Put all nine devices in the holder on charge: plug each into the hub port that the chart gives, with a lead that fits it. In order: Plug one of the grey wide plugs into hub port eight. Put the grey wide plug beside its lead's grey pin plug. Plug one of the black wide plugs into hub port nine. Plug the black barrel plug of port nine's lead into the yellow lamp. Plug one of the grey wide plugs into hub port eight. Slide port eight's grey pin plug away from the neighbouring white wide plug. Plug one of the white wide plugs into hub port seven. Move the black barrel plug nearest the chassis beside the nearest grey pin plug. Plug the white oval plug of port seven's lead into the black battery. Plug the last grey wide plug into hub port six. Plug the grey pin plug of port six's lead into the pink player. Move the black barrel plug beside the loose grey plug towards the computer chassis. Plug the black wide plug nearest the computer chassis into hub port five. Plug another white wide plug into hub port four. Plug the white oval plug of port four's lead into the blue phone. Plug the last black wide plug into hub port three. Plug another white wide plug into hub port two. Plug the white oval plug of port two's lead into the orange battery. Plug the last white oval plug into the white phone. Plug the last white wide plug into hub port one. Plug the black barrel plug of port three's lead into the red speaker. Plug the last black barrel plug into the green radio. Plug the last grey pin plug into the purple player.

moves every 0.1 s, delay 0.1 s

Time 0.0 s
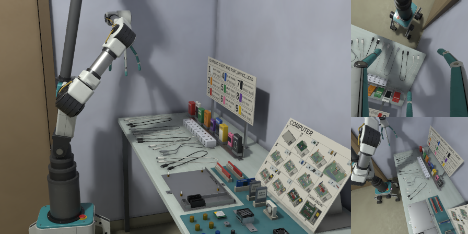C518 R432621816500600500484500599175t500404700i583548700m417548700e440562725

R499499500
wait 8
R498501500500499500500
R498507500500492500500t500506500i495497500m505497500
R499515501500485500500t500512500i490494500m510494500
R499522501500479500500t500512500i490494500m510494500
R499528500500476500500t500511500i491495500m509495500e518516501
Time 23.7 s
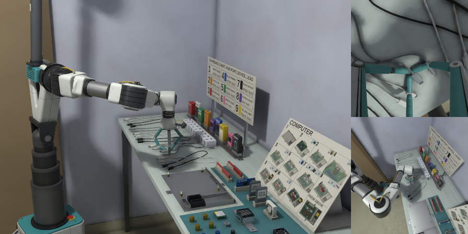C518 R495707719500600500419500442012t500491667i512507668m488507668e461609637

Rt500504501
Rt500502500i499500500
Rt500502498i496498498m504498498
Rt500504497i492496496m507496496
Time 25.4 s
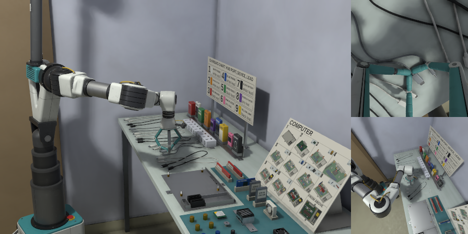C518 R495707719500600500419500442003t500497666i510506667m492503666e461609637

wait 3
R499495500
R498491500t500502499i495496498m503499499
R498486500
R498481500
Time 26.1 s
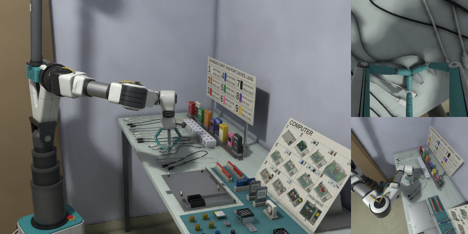C518 R495706719500600500419500442002t500497666i509506668m492504666e461609637

R499476500
R499475501
R499480500
hold
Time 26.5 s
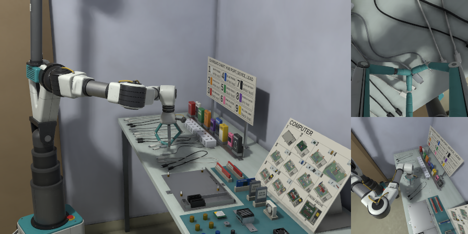C518 R495699719500600500419500442002t500497666i510506668m493503666e460607636

hold
hold
hold
R504486504500500497500
R510473507501500493500
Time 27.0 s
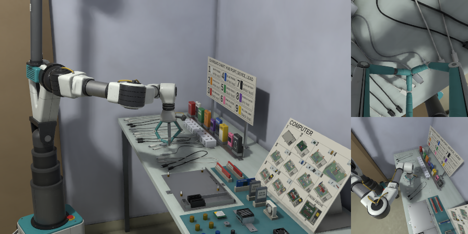C518 R495698719500600500419500442002t500497666i510506668m493503666e460607636

R517463512502501486500
R522462514503502481500
R525466517504502477500
R527470518504502476500
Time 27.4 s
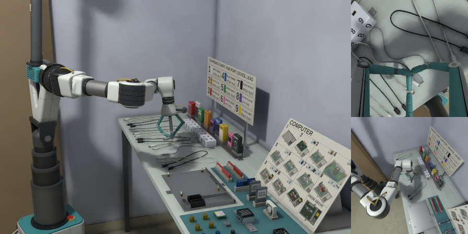C518 R501688722512599502419511443002t500497666i510506668m493503666e459605635

R526475519505502475500
R526479519505502475500e501501501
R526482519505502475500
R527484520505502475500
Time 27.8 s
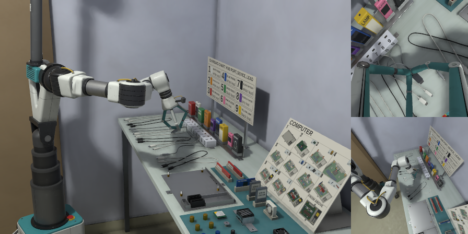C518 R512680728538592506424535446002t500497666i510506668m493503666e460606636

R527486520505502475500
R527489520505501475500
R528491520506501475500
R528493521506501475500
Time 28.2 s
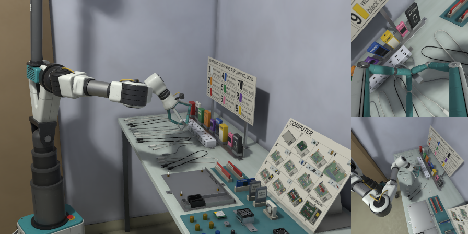C518 R523674734562578509435557450002t500497666i510506668m493503666e462607639

R529495522506501475500t500503499i494496497
R531497521506501475500
R533500522506501475500
R535504522506500475500t500503498e510518526
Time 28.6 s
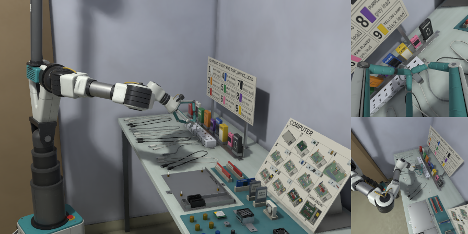C518 R534671741581557512453576455002t500497667i509506668m493503666e465612644

R536510523505500476500e511519531
R536515522505500479500
R530518517503500485500
R523517512i495497497m503499499
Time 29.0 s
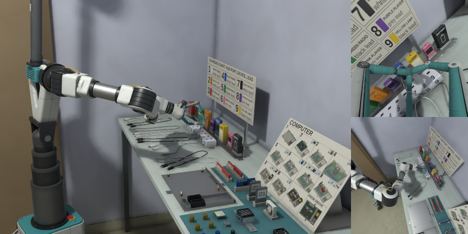C518 R548673748593534513474588460002t500498667i509506668m493504666e468617654

R513510506501499496500
R506504503
hold
hold
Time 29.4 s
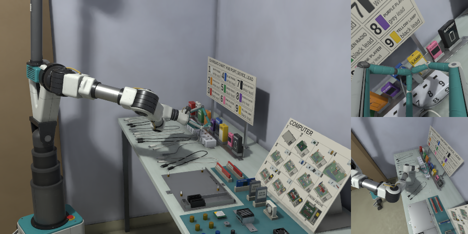C518 R554677751595527514481590461002t500498667i509506668m493504666e470621659

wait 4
R498499500
R498501500501501501500
R497503499
R497504500502501502500
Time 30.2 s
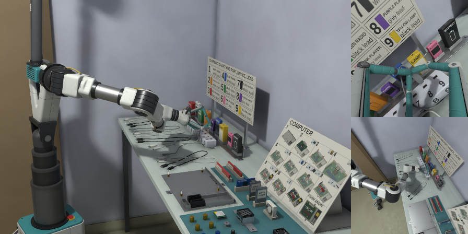C518 R554677751595527514481590461002t500498667i509506668m493504666e470621659

R497505499502501502500
R497505500502501501500
R498505500
R500504501
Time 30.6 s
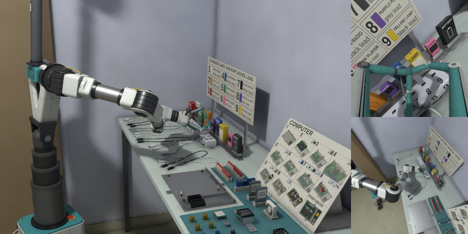C518 R554680751595528514478591464002t500498667i509506668m493504666e470622659

R501504502
R502504502
R501504503
R502503502
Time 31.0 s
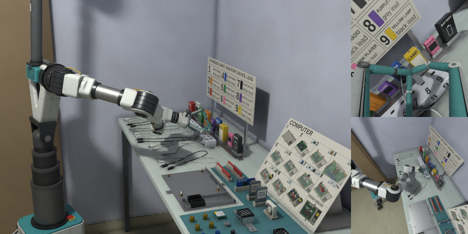C518 R554681751595528514478591464002t500498667i509506668m493504666e470623661

R502503502
R502503502
R501502502
R500502501
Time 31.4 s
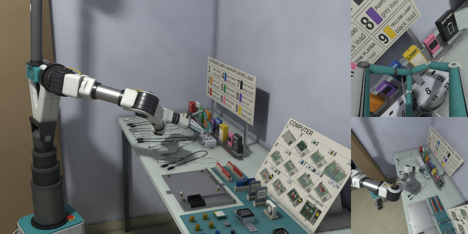C518 R555683752595528514478591464002t500498667i509506668m493504666e470624662

R499502500
R498503500
hold
Ri494497497
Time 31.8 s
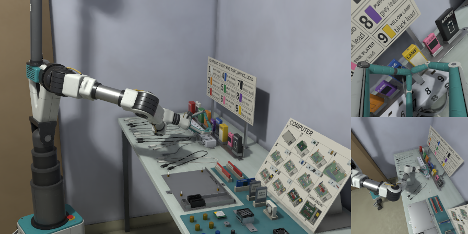C518 R556684752595528514478591464002t500497667i510505668m493503666e470624662

Rt500504498i493496497m504499499
Ri493496496m504499498
hold
Rt500505497
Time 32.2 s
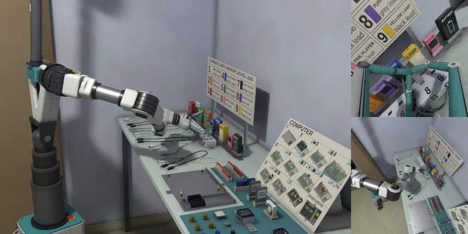C518 R555684752595528514478591464002t500497667i510505668m493502666e470624662

R498501500500501500500
R497501500500502503500
R496501500499503505500
R495502499499504507500
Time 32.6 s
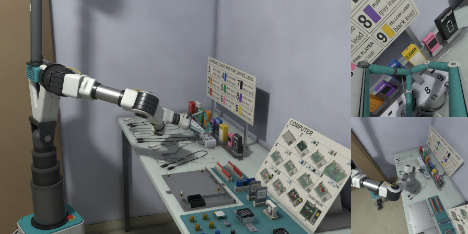C518 R555684752595530513476590465002t500497667i510505668m493502666e470624662

R494502499499505508500
R493503499499505509500t500504498i493497496
R493504500499506509500i493498497m503500499
R494504499499506509500
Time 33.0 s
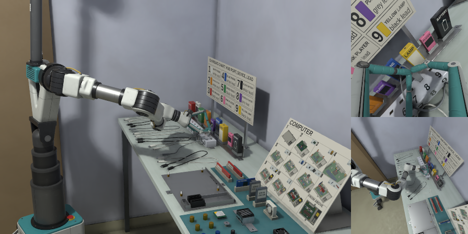C518 R554685752592538508467588465002t500497666i510504668m493502666e471623663

R494505499499505509500
R496507499t500505498i491498495m504499498
R497508499499502504500
R497510498e501500503
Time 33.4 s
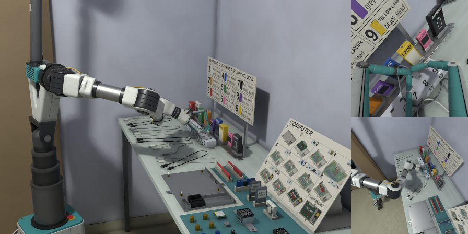C518 R553686751589546503458584467003t500497667i512502669m493502666e471622665

R497511498
R497512498
R498513498
R498514497
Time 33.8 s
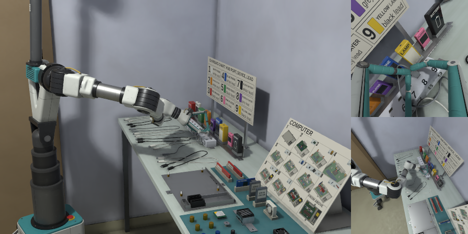C518 R552687751588547502457584467004t500497667i513500669m492500665e472621666

R498515497
hold
hold
R499511498
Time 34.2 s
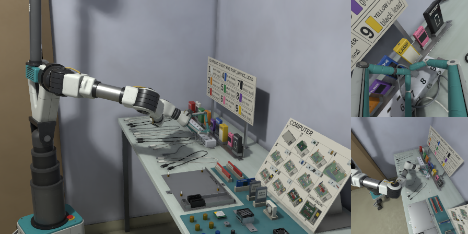C518 R552689751588547502456584467005t500496667i514498668m492500666e472622666

hold
hold
R499505499499500500500t500504498i492500496m504502499
R498501500t500497499i497503497m500505500
R498500500t500489501i502506499m495508502
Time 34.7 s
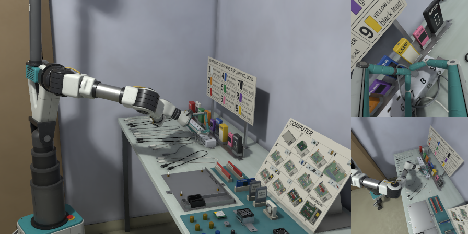C518 R552689751588548503456584467005t500496667i514498668m492500666e472622666

Rt500486501i504507499m493509502
R497499500t500488502i503508501m492510503
Rt500495500i502508501m492510503
R496500501t500499500i500508501m492511503
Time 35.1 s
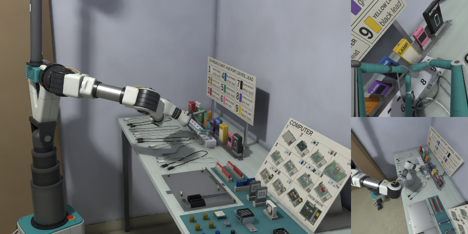C518 R552688751588548502455583468018t500483668i517504667m489503665e472621666

R495500501i499503500m492511503
R494500501i499500500m492512503
R492499500i499498500m493511503
R491498500m493511503
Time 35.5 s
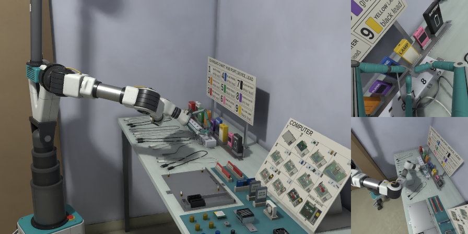C518 R552688751588548503455583468023t500482667i516511667m486506666e472621666

R489496500m494510503
R489488499t500501500m495510503
R489479496m496508503
R485467488500500503500
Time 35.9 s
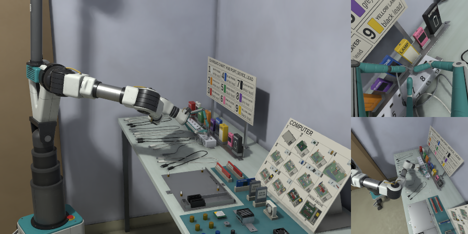C518 R549686751588548502455583467026t500483667i515509667m482512668e471621665

R481459480500500507500t500497501m500500501
R476459470499500513500m504494498
R474474463498499519500m505492498
R476485461498499522500e484477458
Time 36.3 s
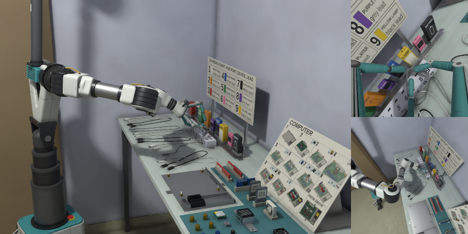C518 R544676745584554502450580467028t500482668i515509667m480516670e469615656

R477492461498499524500m502497499
R478497463497498524500
R479501465497498525500
R480504466497498525500
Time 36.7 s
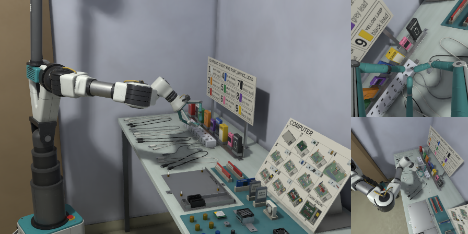C518 R536674732568573502432564465024t500482668i515509667m484509668e464609643

R480505466498498525500
R480508466498498524500
R480509466498498524500
R480512466498498524500
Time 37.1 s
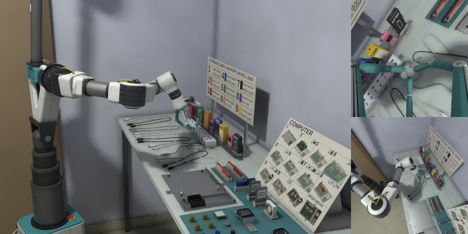C518 R528677721546589502418543461024t500482668i515509667m484509668e460606635

R480513466498498524500
R478516465499498524500
R476520463499498524500
R475525464499498520500
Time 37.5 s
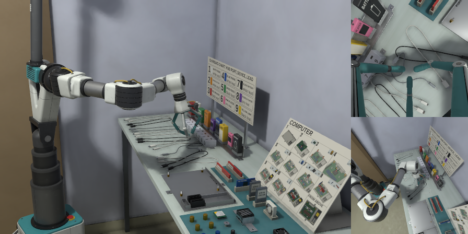C518 R520683710521598501411519459024t500482668i515509667m484509668e457606631

R476528467499498515500
R479527476499498509500
R483523484
R489514493
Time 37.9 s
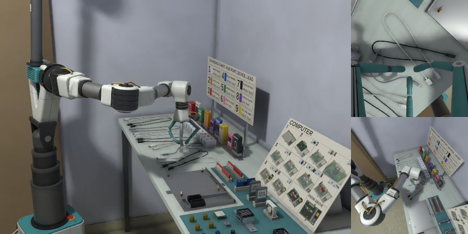C518 R511692699502600500410502457024t500482668i515509667m484509668e453608627

hold
hold
R498499500
hold
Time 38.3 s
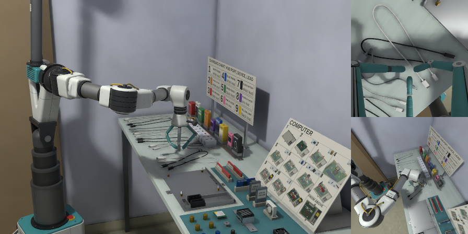C518 R509695697500600500410500456024t500482668i515509667m484509668e452608625

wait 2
R504496508500505500500
R511493515500509500500e513495516
R518492523500515500500
R522491527500519500500
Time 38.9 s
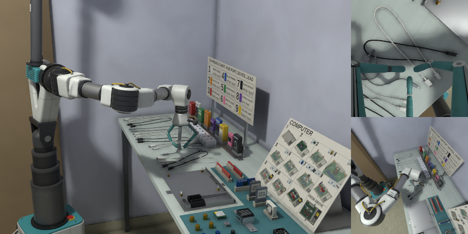C518 R511695700500600500408500462024t500482668i515509667m484509668e454608627

R522492528500522500500
R521494528500523500500
R521496527500523500500
R521498526500523499500
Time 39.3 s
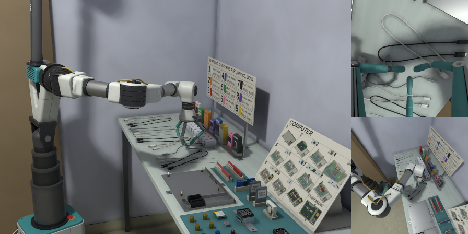C518 R519693708499600500401499485024t500482668i515509667m484509668e460606636

R521499526500523499500
R521501527500523499500
R522503528500523499500e516499536
R522505529500522500500
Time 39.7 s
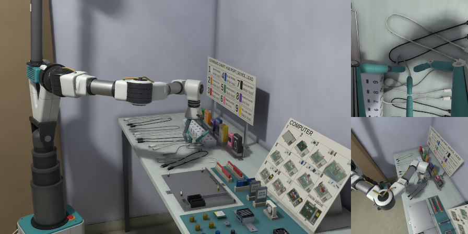C518 R526693717500600500401500511024t500482668i515509667m484509668e466606646

R520505526500518499500
R515505521500514499500
R509503513
hold
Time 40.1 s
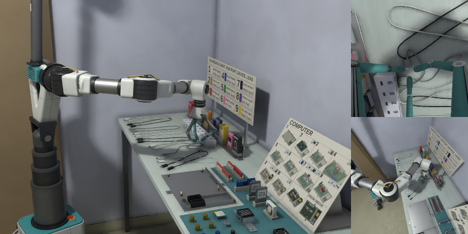C518 R533695725500600500405500530024t500482668i515509667m484509668e470606657

hold
hold
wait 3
R499506500t500496500i504502500m496502500
R500514501
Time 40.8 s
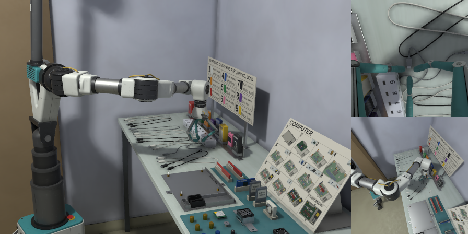C518 R534696726500600500405500532024t500482668i515509667m484509668e471606659

R500521501500499500500
R499524500
R499521500
R498517500
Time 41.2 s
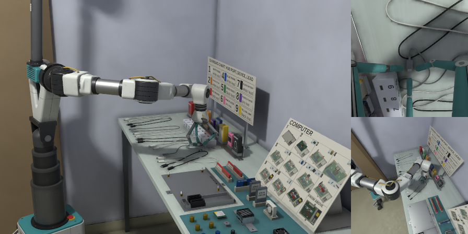C518 R534701726500600500405500532032t500478668i519511667m481511668e471609661

R499511500
R499507500
hold
hold
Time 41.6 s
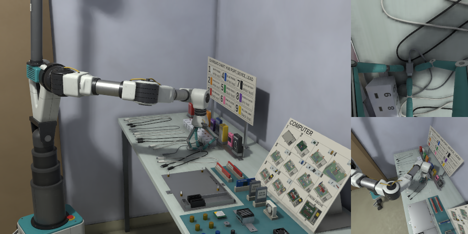C518 R534707726500600500405500531032t500478668i519511667m481511668e471611661

R498499501
hold
hold
hold
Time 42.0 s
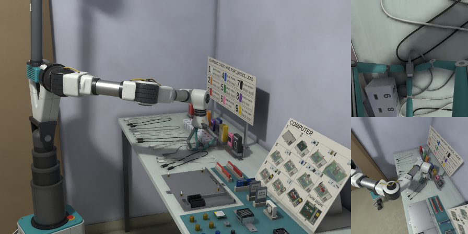C518 R534707726500600500405500531032t500478668i519511667m481511668e471611661

Rt500503500i498499500m503498500
Rt500505500i496498500m505497500
Rt500505500
Rt500505500i496498500m505497500
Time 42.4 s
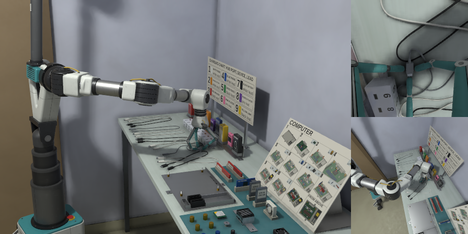C518 R534707726500600500405500531027t500481668i518510667m483510668e471611661

Rt500505500i496497500m505497500
Rt500505500i496497500
Rt500501499i499499499m502499499
Rt500504498i495497497m505497497
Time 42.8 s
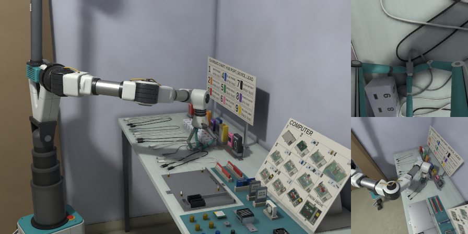C518 R534707726500600500405500531018t500486668i514508668m488507668e471611661

Rt500506497i493496496m507496496
Rt500506497
hold
R499499500
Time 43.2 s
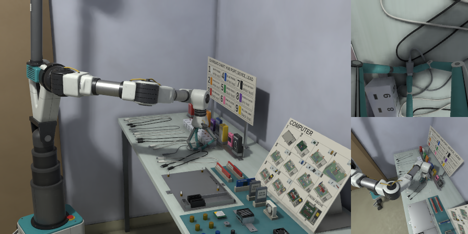C518 R534707726500600500405500531016t500487667i514508667m489507667e471611661

hold
hold
hold
hold
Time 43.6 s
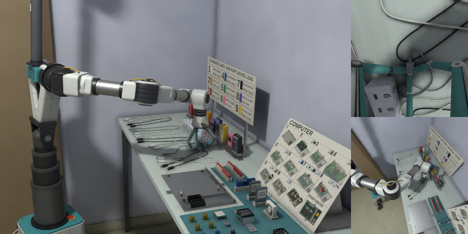C518 R534707726500600500405500531015t500487667i513508667m489507667e471611661

Re500506501
Re500514501
Re498521498
Re497525498
Re497527499
